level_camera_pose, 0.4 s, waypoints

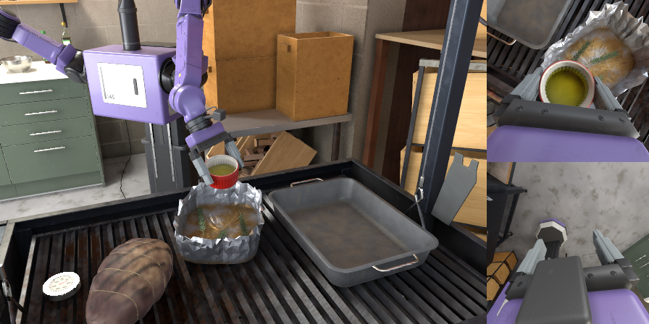R -933 239 1184, 0 100 0, -91 0 42, 94. L -58 449 927, 44 84 -33, -76 15 -63, 91. Camera 578, -1 41 91, 100 2 0
R267560546500600500409500542094 L486612482544584467424515437091

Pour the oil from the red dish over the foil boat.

L487612482540588476416526453080
